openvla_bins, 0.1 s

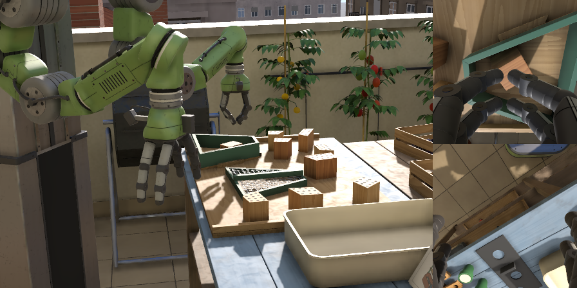R -86 74 1173, 3 96 27, 42 -26 87, 126, tips 18 -74 147, 18 74 147, -18 74 147, -18 -74 147. L 63 -81 2020, 3 96 27, -99 6 -11, 4, tips 18 10 147, 18 -10 147, -18 -10 147, -18 10 146. Base. Camera 613, -3 -96 -27

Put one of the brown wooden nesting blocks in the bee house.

128 128 128 128 128 128 255 128 128 128 128 128 128 128 128 128 128 128 128 128 128 128 128 128 128 14 128 132 128 128 123 128 128 124 128 128 132 128 128 128 128
